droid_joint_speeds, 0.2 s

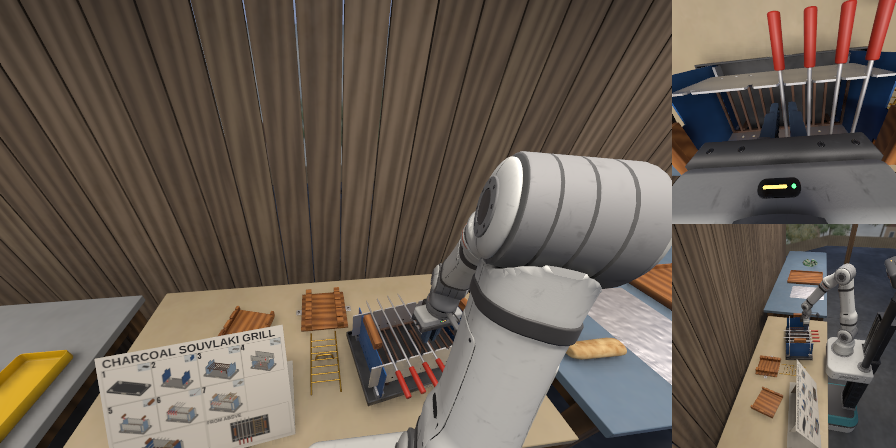R joints 28 10 138 0 31 -36, 355 -155 184, 0 0 -100, -15 99 0, 13. Torso joints 597. Base. Camera 12 142 800, 84 -8 -54, -9 -100 0

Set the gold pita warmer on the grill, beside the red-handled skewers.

[-0.24, -0.28, -0.18, 0.01, 0.46, 0.85, 0.75, 0.000, 0.000, 0.000, 0.00]
